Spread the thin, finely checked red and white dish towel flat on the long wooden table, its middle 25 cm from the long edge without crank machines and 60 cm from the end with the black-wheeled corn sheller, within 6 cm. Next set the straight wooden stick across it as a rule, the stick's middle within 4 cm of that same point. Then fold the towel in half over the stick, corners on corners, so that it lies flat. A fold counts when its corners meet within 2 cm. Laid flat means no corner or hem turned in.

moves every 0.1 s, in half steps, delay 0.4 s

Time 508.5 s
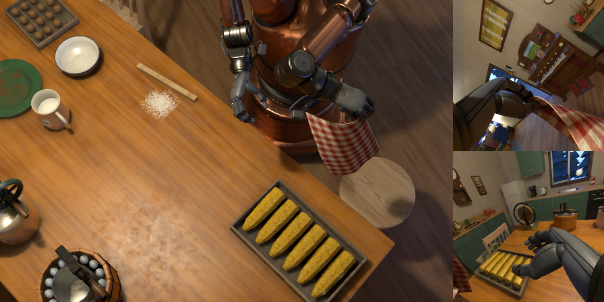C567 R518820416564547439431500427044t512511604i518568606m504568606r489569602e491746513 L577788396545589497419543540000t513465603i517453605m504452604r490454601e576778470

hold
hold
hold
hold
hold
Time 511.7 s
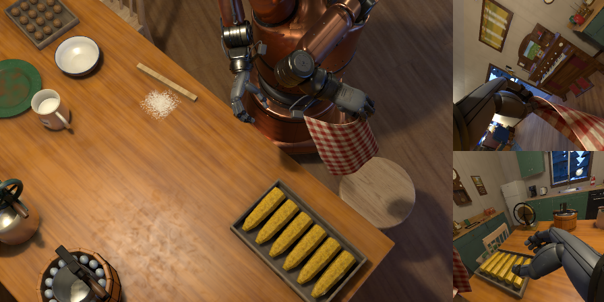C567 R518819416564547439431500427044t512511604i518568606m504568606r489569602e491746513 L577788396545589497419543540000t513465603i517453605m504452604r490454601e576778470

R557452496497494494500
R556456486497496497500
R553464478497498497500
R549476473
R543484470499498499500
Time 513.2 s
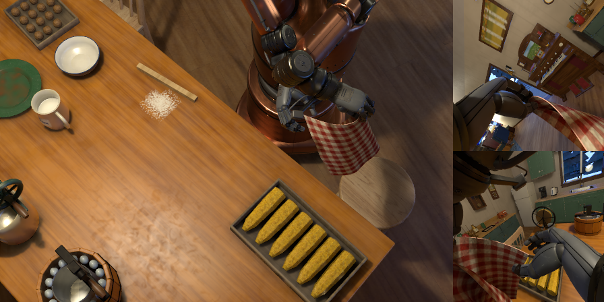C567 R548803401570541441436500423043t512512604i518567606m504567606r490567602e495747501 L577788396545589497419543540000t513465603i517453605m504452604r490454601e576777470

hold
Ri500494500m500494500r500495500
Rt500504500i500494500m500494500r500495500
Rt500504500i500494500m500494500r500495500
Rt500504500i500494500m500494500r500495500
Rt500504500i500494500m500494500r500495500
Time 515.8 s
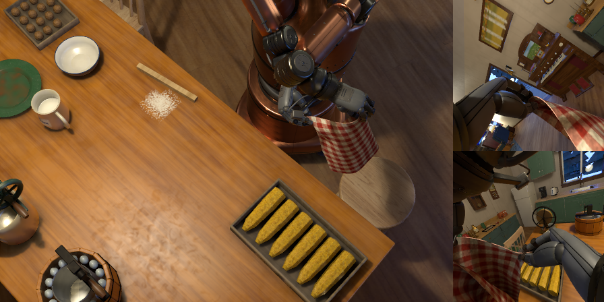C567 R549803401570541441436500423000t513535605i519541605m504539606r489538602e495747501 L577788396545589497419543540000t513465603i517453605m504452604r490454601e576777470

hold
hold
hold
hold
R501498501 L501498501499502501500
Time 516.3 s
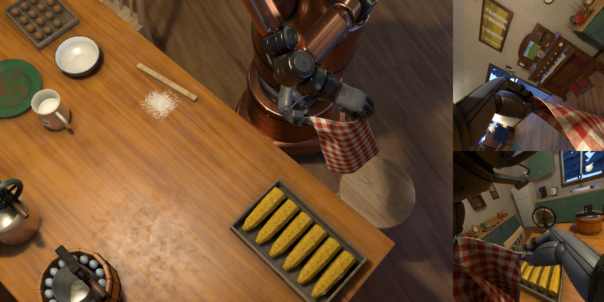C567 R549803401570541441436500423000t513536605i519541605m504539606r489538602e495747501 L577788396545589497419543540000t513465603i517453605m504452604r490454601e576777470

R503494503501500501500 L504496504496508504500
R507490504501498501500 L510496507493514507500
R510488507501496501500 L512494510490518510500
R511486509501496501500 L511494512488524511500
R511482509503496503500 L512494513487528512500
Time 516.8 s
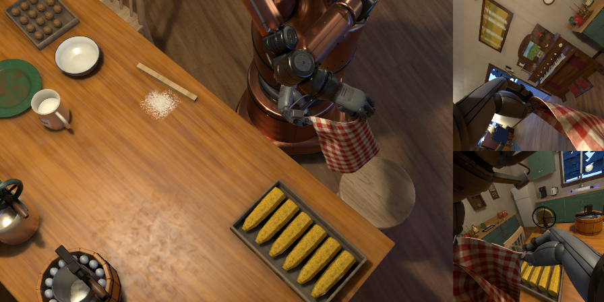C567 R549802401570541442436500423000t513536605i519542605m504539606r489538602e495747502 L577788396544589495420542542000t513465603i517453605m504452604r490454601e579773472

R512480510501494504500 L517494515485528514500
R514482512500494503500 L515494516485528514500
R512484510501496501500 L514494515487530512500
R511484509503494503500 L515494513487530512500
R511482509503494503500 L515494513488528514500
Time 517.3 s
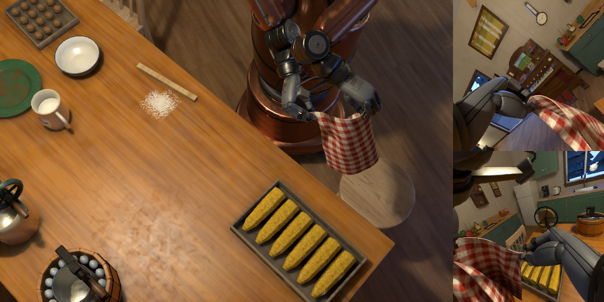C567 R552799403571544445439500421000t513536605i519542605m504539606r489538602e496745505 L580787398532592475426540554000t513465603i517453605m504452604r490454601e598755482

R511482509503496506500 L515494513488528514500
R508480509503494509500 L514496512490530515500
R508478509504492510500 L512496510491530514500
R507478507505492514500 L510496510494530514500
R507476507505492517500 L508498509497532514500t501490496
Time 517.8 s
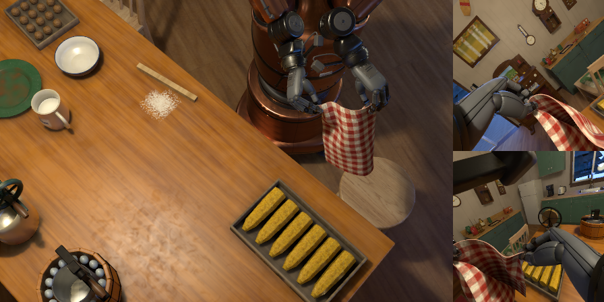C567 R555794406572547449443500418000t513536605i519542605m504539606r489538602e498744509 L584785401512590458438540568000t513465603i517453605m504452604r490454601e615746495

R507474507505492517500 L508498509498532516500
R505474509505492517500 L508498509498532516500
R505476509505490520500 L507498507497532514500
R505476509505490520500 L507498507498532513500
R507476507507490519500 L507498507500532514500
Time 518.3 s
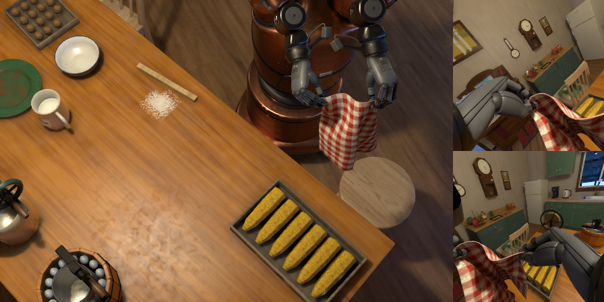C567 R557788408569558457449496414000t513537604i519542605m504539606r489538602e499742513 L585785404486587453455536582000t513464603i517453605m504452604r490454601e627743507

R505476506507492519500 L507498507498530516500
R505480506505492517500 L507498507498526513500
R504482507504492513500 L504500507498524510500
R503484506502494511500 L504498504498522510500
R503486503504496510500 L504498502497518508500
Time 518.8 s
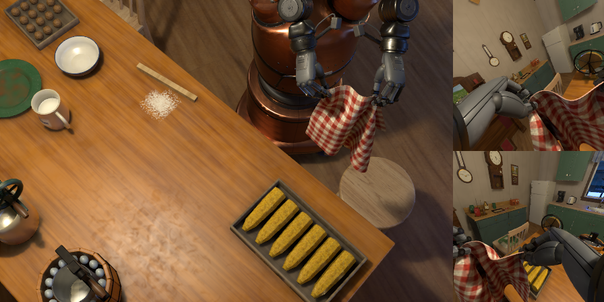C567 R558782411560572465457493410000t513537604i519542606m504539606r489538602e500742514 L586785406462583460476533591000t512464603i517453605m504452604r490454601e633742515

R504488504503496509500 L504498502498514507500
R504490504503496509500 L501500501500512506500e530514491
R501490504501496507500 L503500503498512504500
R501492501503496506500 L506498503498510504500
R501494501 L503496503498508504500
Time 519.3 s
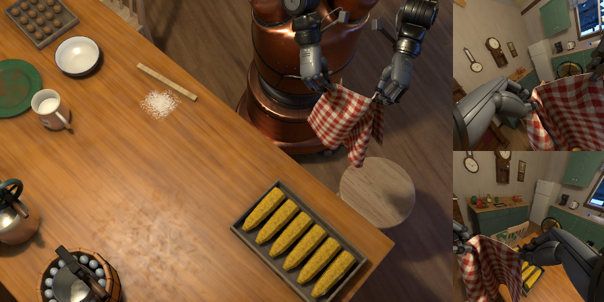C567 R559779412554579471463492408000t513537604i519542606m504539606r489538602e500742513 L587784407448579466490534594000t512464603i517453605m504452604r490454601e637744516

hold
hold
hold
hold
hold
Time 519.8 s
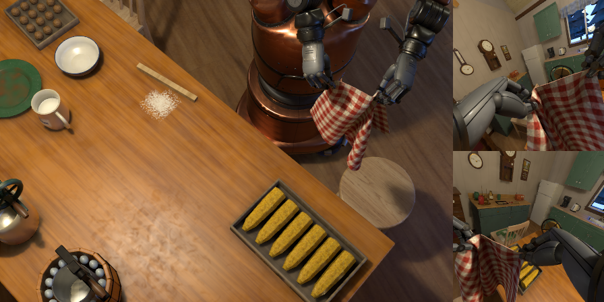C567 R559777413552581473465492407000t513537604i519542606m504539606r489538602e500742513 L588784408444577470497534594000t512464603i517453605m504452604r490454601e644747514

hold
hold
hold
hold
hold
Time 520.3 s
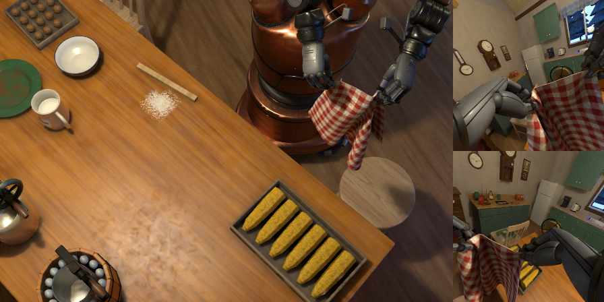C567 R559777413552581473465491407000t513537604i519542606m504539606r489538602e500742513 L587784408443577470497534594000t512464603i517453605m504452604r490454601e644747514

hold
hold
hold
hold
hold
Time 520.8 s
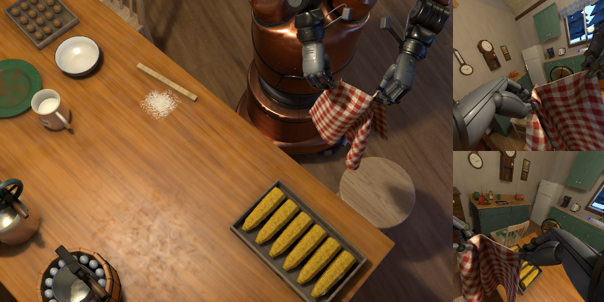C567 R559777413552581473465491407000t513537604i519542605m504539606r489538602e500742513 L587784408443577470497534594000t512464603i517453605m504452604r490454601e644747514

hold
hold
hold
hold
hold
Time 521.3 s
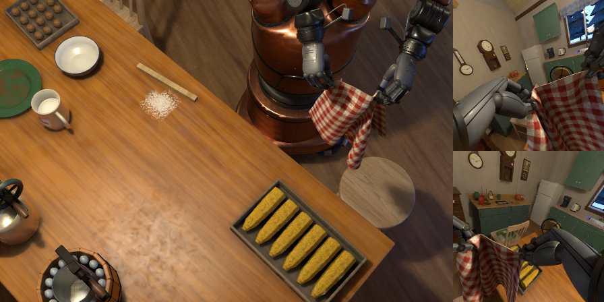C567 R559777413552581473465491407000t513537604i519542606m504539606r489538602e500742513 L587784408444577470497534594000t512464603i517453605m504452604r490454601e644747514

hold
hold
hold
hold
hold
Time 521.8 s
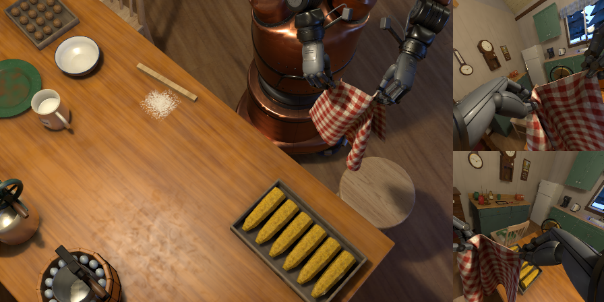C567 R559777413552581473465491407000t513537604i519542606m504539606r489538602e500742513 L587784408444577470497534594000t512464603i517453605m504452604r490454601e644747514

hold
hold
hold
hold
hold
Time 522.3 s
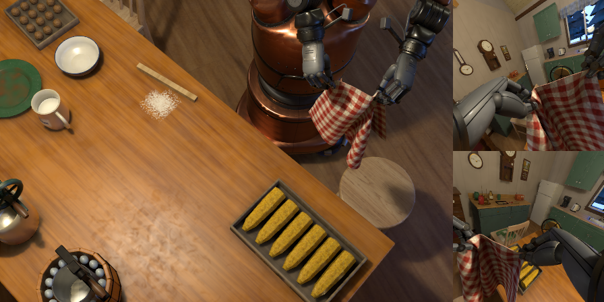C567 R559777413552581473465491407000t513537604i519542606m504539606r489538602e500742513 L587784408444577470497534594000t512464603i517453605m504452604r490454601e644747514

hold
hold
hold
hold
hold
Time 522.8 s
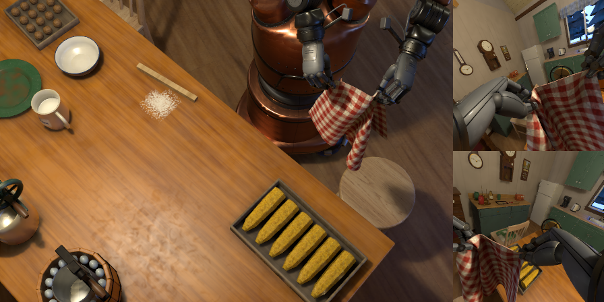C567 R559777413552581473465491407000t513537604i519542605m504539606r489538602e500742513 L587784408444577470497534594000t512464603i517453605m504452604r490454601e644747514

hold
hold
hold
R492498500501500504500 L492500500500500503500t502491497
R480496499501500507500t501512495i498491496 L477502499501500504500t501492497i500507498
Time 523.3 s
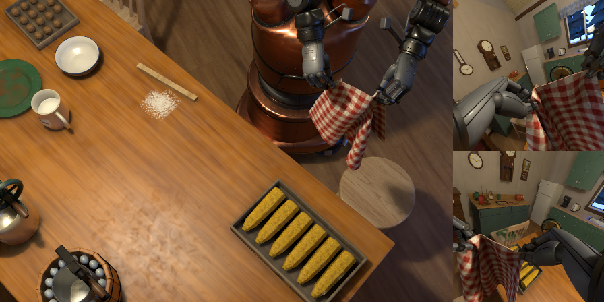C567 R559777413552581473465491407000t513537604i519542605m504539606r489538602e500742513 L587784408444577470497534594000t512464603i517453605m504452604r490454601e644747514

R468494498502500511500t501511496 L459508497503500506500t501493497r500499500
R456494497502500514500i498492497 L445510497503500509500e479498478
R452494496502500517500t501510496m500496498 L441512495504498510500t501493498i499506498e474496475
R452494496502502517500 L444512495504498510500t501493498
R453492497504502516500 L442510497504500510500
R455494499504500516500 L443512498504500510500
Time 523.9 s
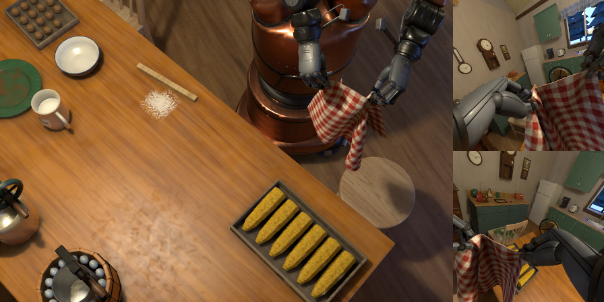C567 R554776413546585475466491407000t513537604i519542605m504539605r489538602e500742514 L581785407441575471496533594000t512464603i518454605m504452604r490454601e641747511

R456494497504500516500 L445510497503498509500r500499501
R455494496502502517500t501510496 L443510498503498509500
R446494496504502519500 L434510497502498511500
R438492495504502521500 L424514495504498513500r500501500
R435494495505502523500 L417514496504498513500
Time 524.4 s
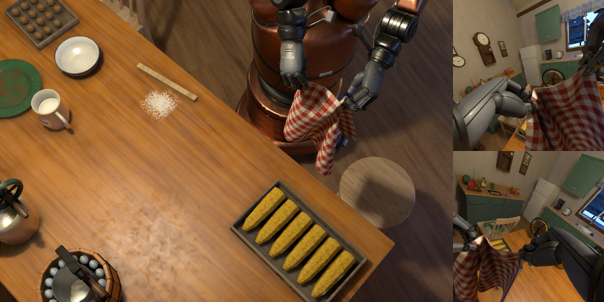C567 R541775412532592477467488406000t513537604i518542606m503538605r489538602e499742515 L566788406434570473492529595000t512464603i517453605m504452604r490453601e629744506

R435496495505502523500 L417516496504498513500e413500489
R438496495505502523500 L417516496502498514500r500501500e405504493
R438496495505502523500 L417514496502498514500e407510497
R435498495505502523500 L418514497502496514500e408516499
R438498495505502520500 L418514497502496514500r500501500e408520501
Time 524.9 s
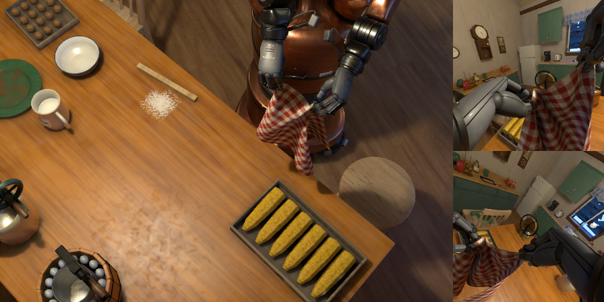C567 R524774410514597480467485407000t513537604i518542606m503538605r489538602e498742515 L546792405427563474487524596000t512464603i517453605m504452604r490453602e609743503

R446498496504502519500 L426514498502498514500e415522503
R452498496504502516500 L438512498502498511500e428524505
R466498496504500513500 L455508499501498507500r500501500e447520505
R480498499503500509500 L472504499501500504500e467512503
L489502500500500503500e483506502
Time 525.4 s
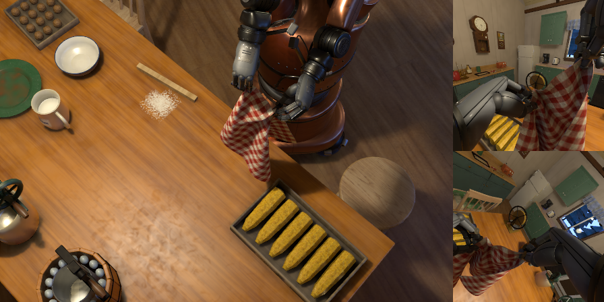C567 R507773409494599484469483407000t513537604i519542606m503538605r489538602e497743513 L523796404419553474482519596000t512464603i517453605m504452604r490454602e585747502

R499498501 Lr500501500
hold
hold
Lr500501500
hold
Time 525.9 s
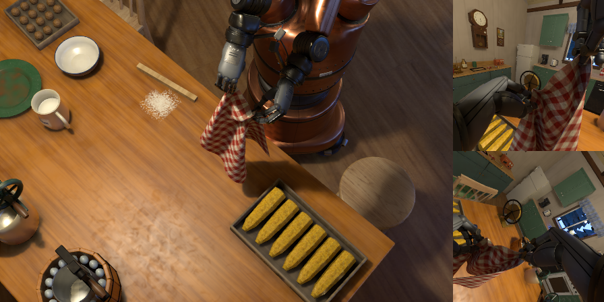C567 R500773409486598487469483406000t513537604i519542606m503538605r489538602e497743512 L514797404417549474480518596000t512464603i517453605m504452604r490455602e576750503

hold
Lr500501500
hold
hold
Lr500501500
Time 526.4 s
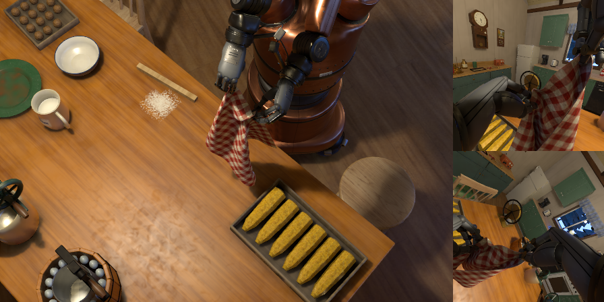C567 R500773409486598487469483406000t513537604i519542606m503538605r489538602e497743512 L514797404417549474480518596000t512464603i517453605m504452604r490457602e576750503

hold
hold
hold
hold
hold
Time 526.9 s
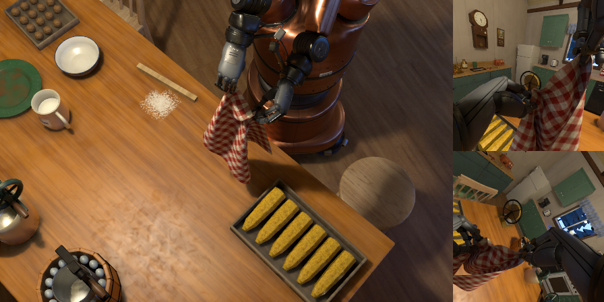C567 R500773409486598487469483406000t513537604i519542606m503538605r489538602e497743512 L514797404417549474480518596000t512464603i517453605m504452604r490458602e577750503

hold
hold
hold
hold
hold
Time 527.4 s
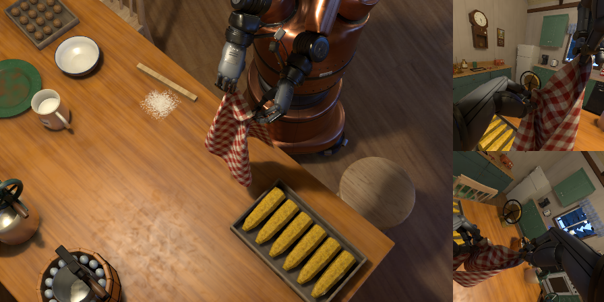C567 R500773409486598487469483406000t513537604i519542606m503538605r489538602e497743512 L514797404417549474480518596000t512464603i517453605m504452604r490458602e577750503

hold
hold
hold
hold
hold
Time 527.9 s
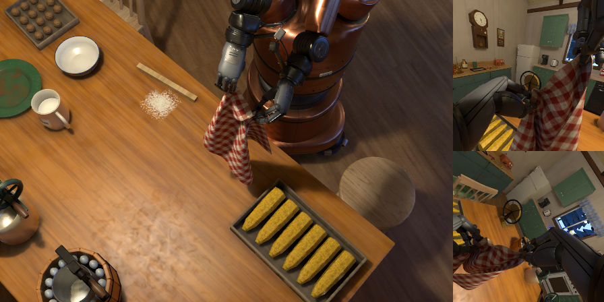C567 R500773409486598487469483406000t513537604i519542606m503538605r489538602e497743512 L514797404417549474480518596000t512464603i517453605m504452604r490458602e577750503

hold
hold
hold
hold
hold
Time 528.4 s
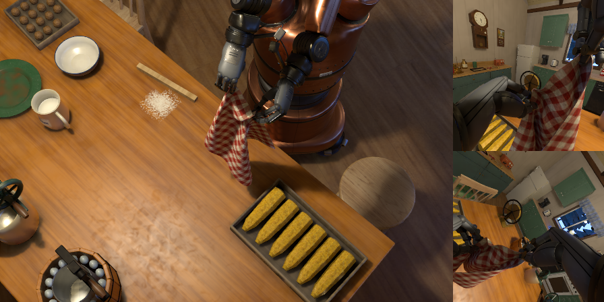C567 R500773409486598487469483406000t513537604i519542606m503538605r489538602e497743512 L514797404417549474480518596000t512464603i517453605m504452604r490458602e577750503

hold
hold
hold
hold
hold
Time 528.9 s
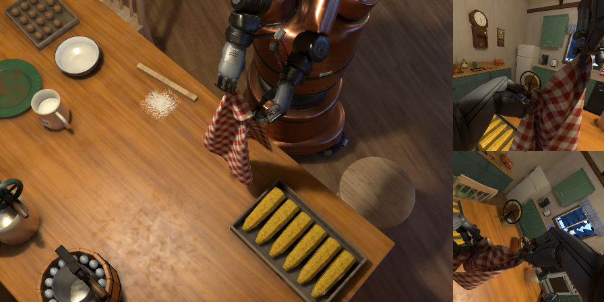C567 R500773409486598487469483406000t513537604i519542606m503538605r489538602e497743512 L514797404417549474480518596000t512464603i517453605m504452604r490458602e577750503

hold
hold
hold
hold
hold
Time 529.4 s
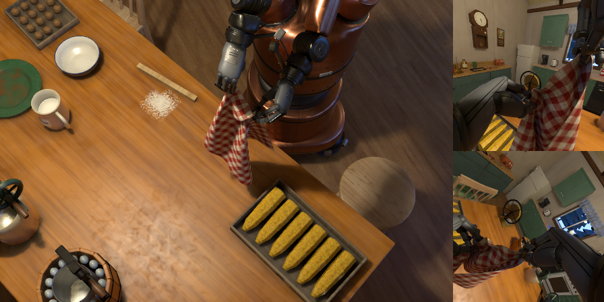C567 R500773409486598487469483406000t513537604i519542606m503538605r489538602e497743512 L514797404417549474480518596000t512464603i517453605m504452604r490458602e577750503

hold
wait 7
Le481504509
Le468508516
Le464512520
Le463516519
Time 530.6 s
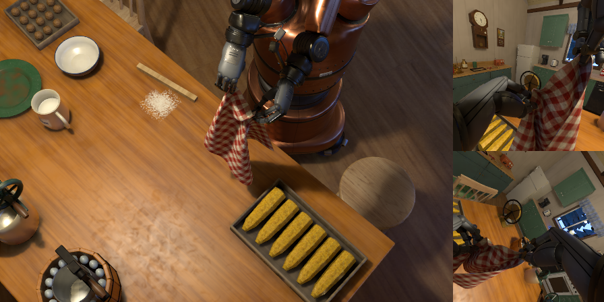C567 R500773409486598487469483406000t513537604i519542606m503538605r489538602e497743512 L514797404417549474480518596000t512464603i517453605m504452604r490458602e577750503

Lt501495498i500505498m499500500r500499500e468514516
L501498501t501504500i500497500m500495501r499492501
L503496503t501515501i500488500m500488501r500485501
L506496503t501519501i500485500m500487501r500482500
L508496503501500499500t500516501r501488499
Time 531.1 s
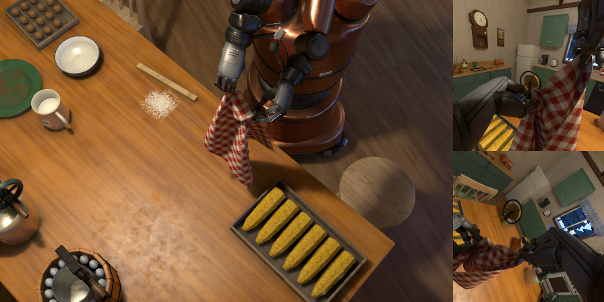C567 R500773409486598487469483406000t513537604i519542606m503538605r489538602e497743512 L514797404417549474480517596000t512464603i517453605m504452604r490458602e568753508

L513498505502500496500r500492499
R500500500500500503500 L520500506503498492500
R501498501501500504500 L527504511506498486500t500501500i500499500m500499500
R501498501501502504500 L535510514509496478500
R503498500501502507500 L542516515512496472500
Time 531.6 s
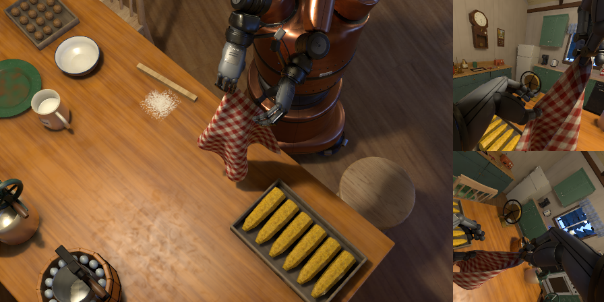C567 R500773408486598487469483406000t513537604i519542606m503538605r489538602e497743512 L516797404417550474480517597031t513482604i518439605m503438605r490440602e569752508

R503500500501500507500 L542520515514496471500
R503500500503500506500 L538512514511496473500
R501500499503502506500 L534504512508498476500
R501500499503502506500 L533510515506498478500
R500498500501502507500 L533524518509496478500
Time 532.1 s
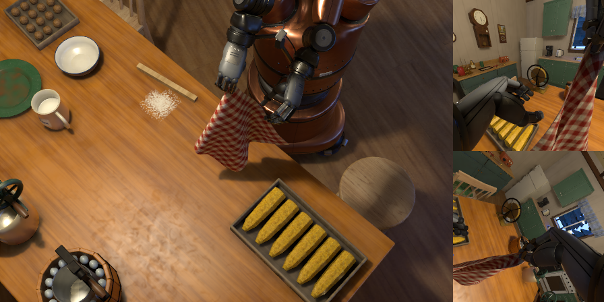C567 R500773409481597488469482407000t513537604i519542606m503538605r489538602e497743512 L524800408429566477480513597034t513484604i518438605m503437605r489437602e585745506

R499498501503502509500 L526542519510494485500
R501500501502502511500 L524558516509490495500
R503500500504502510500 L515564510506490500500
R500500500503502509500 L507554507503492506500
R500500500503502509500 L503548506503494509500e463506505
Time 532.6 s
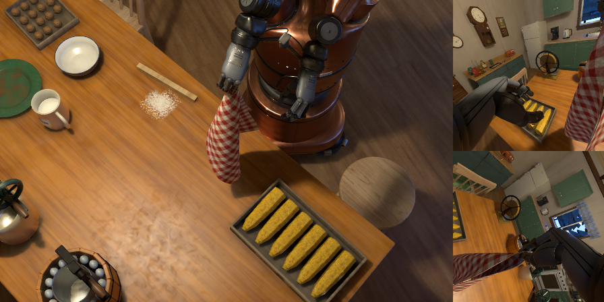C567 R500773408475596490469482407000t513537604i519542606m503538605r489538602e498744510 L535805411446582480479510597034t513484604i518438605m503437605r489437602e600744501

R501500501504500507500 L501548507503494509500e491508484
R503498500504500507500 L503554506502492511500
R503498497503502509500 L501570504499490517500
R501500499502502511500 L497580506496490523500
R501500499503502509500 L489578505495492527500
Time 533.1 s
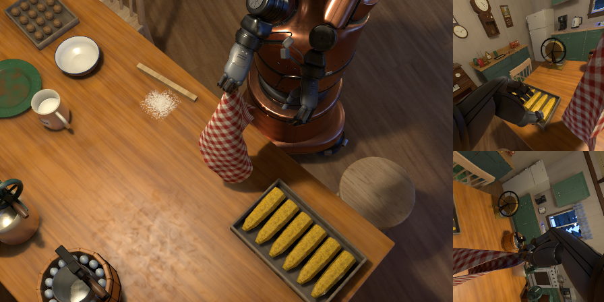C567 R499773409467594493469482407000t513537604i519543606m503538605r489538602e498744507 L538820414445581479471505596034t513484604i518438605m503437605r489437602e592745501

R501500501503502506500 L480574505492494529500
R500498503501500504500 L474568505489496532500
R500500500501500504500 L473564503488496534500
L472562502486498532500
L472560502486498532500
